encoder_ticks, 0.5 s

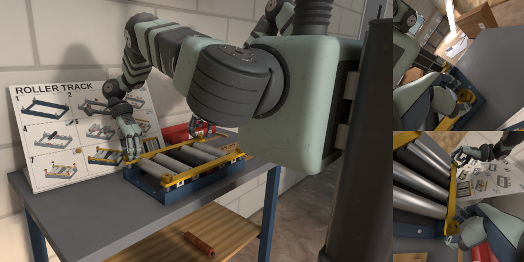R joints 134 20 3 114 -19 -7 -67, 473 -157 73, -1 0 -100, 54 84 0, 36, tips 13 15 104, 20 64 105, 5 64 105, -9 34 55. L joints 111 -9 18 61 57 -85 141, 477 142 73, -1 1 -100, 100 -5 -1, 27, tips 12 -20 104, 21 -61 105, 5 -59 105, -8 -34 51. Torso joints 712. Base. Camera -173 524 375, 67 -68 -29, -71 -71 2
3578,2271,2080,3344,1828,1974,1287,36,13,15,104,20,64,105,5,64,105,-9,34,55,3312,1946,2256,2738,2694,1081,3654,27,12,-20,104,21,-61,105,5,-59,105,-8,-34,51,712,0,0,2048

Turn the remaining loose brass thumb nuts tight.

3578,2271,2080,3344,1828,1974,1287,37,12,14,105,20,64,106,5,64,105,-9,34,55,3289,2049,2382,2722,2774,1125,3781,37,12,-15,104,20,-64,105,5,-65,105,-8,-34,55,712,0,0,2048
